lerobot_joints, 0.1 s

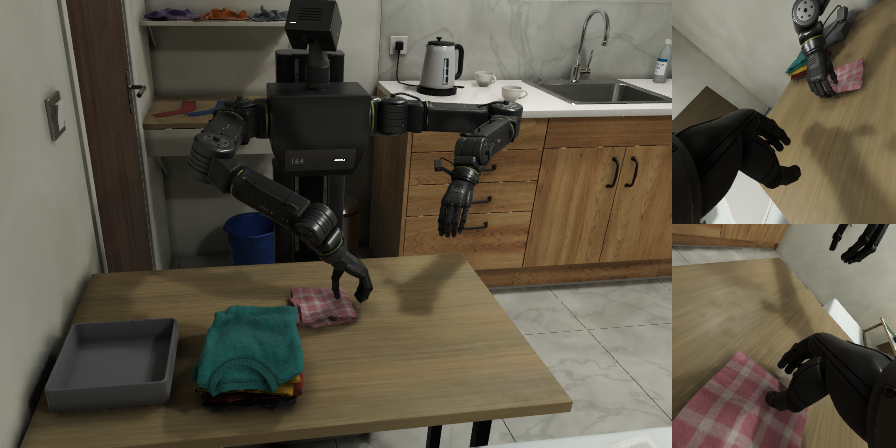R joints 90 19 -109 74 121 -50 -53, 541 3 789, 1 -10 -100, -7 99 -10, 34, tips 13 16 105, 18 62 106, 3 63 105, -11 63 102, -23 64 92. L joints 94 82 -96 126 79 -42 14, 471 246 902, 14 -10 -99, -81 57 -17, 29, tips 12 -19 104, 18 -61 105, 3 -61 105, -11 -61 102, -23 -63 92. Torso joints 610. Base. Camera 1656 -239 1489, -89 17 -42, 17 98 2
{"right_j1.pos": 90.3, "right_j2.pos": 19.1, "right_j3.pos": -108.7, "right_j4.pos": 74.0, "right_j5.pos": 121.2, "right_j6.pos": -50.1, "right_j7.pos": -52.8, "right_grip.pos": 42, "right_thumb_x.pos": 12.6, "right_thumb_y.pos": 16.3, "right_thumb_z.pos": 104.6, "right_index_x.pos": 17.6, "right_index_y.pos": 62.4, "right_index_z.pos": 105.7, "right_middle_x.pos": 3.4, "right_middle_y.pos": 62.7, "right_middle_z.pos": 105.1, "right_ring_x.pos": -10.6, "right_ring_y.pos": 62.7, "right_ring_z.pos": 102.5, "right_little_x.pos": -22.9, "right_little_y.pos": 64.5, "right_little_z.pos": 91.6, "left_j1.pos": 93.9, "left_j2.pos": 81.5, "left_j3.pos": -96.0, "left_j4.pos": 125.7, "left_j5.pos": 79.1, "left_j6.pos": -41.8, "left_j7.pos": 13.7, "left_grip.pos": 36, "left_thumb_x.pos": 12.1, "left_thumb_y.pos": -18.8, "left_thumb_z.pos": 104.0, "left_index_x.pos": 17.7, "left_index_y.pos": -60.7, "left_index_z.pos": 105.3, "left_middle_x.pos": 3.2, "left_middle_y.pos": -60.7, "left_middle_z.pos": 105.1, "left_ring_x.pos": -10.8, "left_ring_y.pos": -61.3, "left_ring_z.pos": 102.1, "left_little_x.pos": -23.1, "left_little_y.pos": -62.6, "left_little_z.pos": 91.7, "t1.pos": 610.1, "forward.pos": 0.0, "left.pos": 0.0, "turn_left.pos": 0.0}

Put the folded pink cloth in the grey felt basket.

{"right_j1.pos": 90.0, "right_j2.pos": 18.9, "right_j3.pos": -108.7, "right_j4.pos": 73.9, "right_j5.pos": 121.1, "right_j6.pos": -49.8, "right_j7.pos": -52.9, "right_grip.pos": 41, "right_thumb_x.pos": 12.5, "right_thumb_y.pos": 16.1, "right_thumb_z.pos": 104.6, "right_index_x.pos": 17.7, "right_index_y.pos": 62.7, "right_index_z.pos": 105.2, "right_middle_x.pos": 3.6, "right_middle_y.pos": 63.1, "right_middle_z.pos": 105.2, "right_ring_x.pos": -10.6, "right_ring_y.pos": 62.6, "right_ring_z.pos": 102.4, "right_little_x.pos": -22.8, "right_little_y.pos": 65.2, "right_little_z.pos": 91.7, "left_j1.pos": 93.9, "left_j2.pos": 81.5, "left_j3.pos": -96.0, "left_j4.pos": 125.7, "left_j5.pos": 79.1, "left_j6.pos": -41.8, "left_j7.pos": 13.7, "left_grip.pos": 37, "left_thumb_x.pos": 12.2, "left_thumb_y.pos": -18.6, "left_thumb_z.pos": 104.0, "left_index_x.pos": 17.6, "left_index_y.pos": -60.7, "left_index_z.pos": 105.3, "left_middle_x.pos": 3.3, "left_middle_y.pos": -60.3, "left_middle_z.pos": 105.0, "left_ring_x.pos": -10.8, "left_ring_y.pos": -60.9, "left_ring_z.pos": 102.0, "left_little_x.pos": -23.1, "left_little_y.pos": -62.3, "left_little_z.pos": 91.7, "t1.pos": 610.1, "forward.pos": 0.0, "left.pos": 0.0, "turn_left.pos": 0.0}
